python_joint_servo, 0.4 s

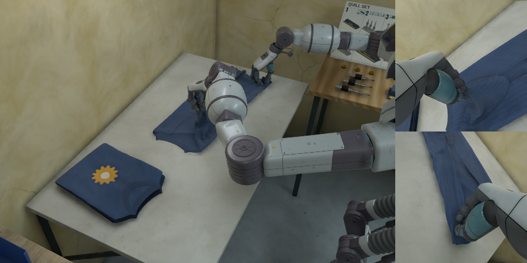R joints 66 66 -41 94 80 -63 -19, 717 -455 825, -10 -8 -99, 81 58 -13, 10, tips 21 43 153, 30 72 155, 6 73 154. L joints 107 30 -82 93 49 -71 57, 854 8 937, 1 0 -100, -99 16 -1, 0, tips 21 -48 155, 30 -65 156, 6 -62 155. Torso joints 420. Base. Camera 253 1228 1989, 34 -67 -66, -90 -44 -1
right.servo_j([1.155, 1.143, -0.707, 1.639, 1.393, -1.092, -0.324])
right.gripper.move(0.010)
right.move_thumb(0.021, 0.043, 0.153)
right.move_index(0.030, 0.072, 0.155)
right.move_middle(0.006, 0.073, 0.154)
left.servo_j([1.875, 0.521, -1.431, 1.616, 0.861, -1.235, 0.998])
left.gripper.move(0.000)
left.move_thumb(0.021, -0.048, 0.155)
left.move_index(0.030, -0.065, 0.156)
left.move_middle(0.006, -0.062, 0.155)
torso.move(0.420)
base.move(0.000, 0.000, 0.000)

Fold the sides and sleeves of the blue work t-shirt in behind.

right.servo_j([1.156, 1.142, -0.710, 1.637, 1.389, -1.095, -0.324])
right.gripper.move(0.011)
right.move_thumb(0.021, 0.042, 0.154)
right.move_index(0.030, 0.074, 0.155)
right.move_middle(0.006, 0.074, 0.155)
left.servo_j([1.907, 0.566, -1.427, 1.742, 0.884, -1.306, 1.053])
left.move_thumb(0.022, -0.063, 0.150)
left.move_index(0.029, -0.055, 0.152)
left.move_middle(0.006, -0.058, 0.153)
